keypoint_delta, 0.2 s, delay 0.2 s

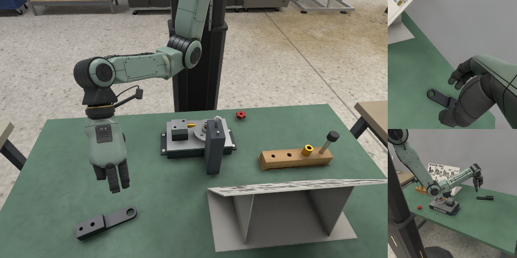R -196 517 316, -12 99 -3, 30 1 -95, 61, tips 19 16 149, 31 97 150, 8 96 150, -13 48 80. Base. Camera 677, 1 73 68, 100 -2 0

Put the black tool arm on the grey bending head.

R486571450435483464445481477t500502500i500499500m500499500r500500500 B500500500
